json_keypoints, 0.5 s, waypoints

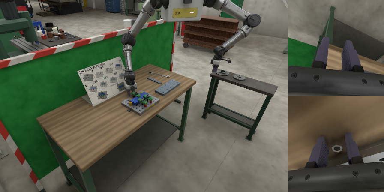R 261 -490 896, 0 0 -100, -30 95 0, 35. L 250 280 1040, 0 0 -100, 79 -62 0, 28. Base. Camera 1518 -625 1739, -81 16 -57, 20 98 -1
{"right": {"points": [260.5, -490.7, 1015.9, 269.0, -516.7, 895.9, 252.3, -464.1, 896.0]}, "left": {"points": [249.9, 279.4, 1159.8, 268.4, 264.8, 1039.7, 230.6, 294.3, 1039.9]}, "base": [0.0, 0.0, 0.000]}

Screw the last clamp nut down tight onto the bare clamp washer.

{"right": {"points": [260.7, -489.7, 1014.3, 263.7, -500.1, 894.3, 257.6, -480.9, 894.2]}, "left": {"points": [249.9, 279.3, 1159.8, 268.4, 264.7, 1039.7, 230.6, 294.2, 1039.9]}}
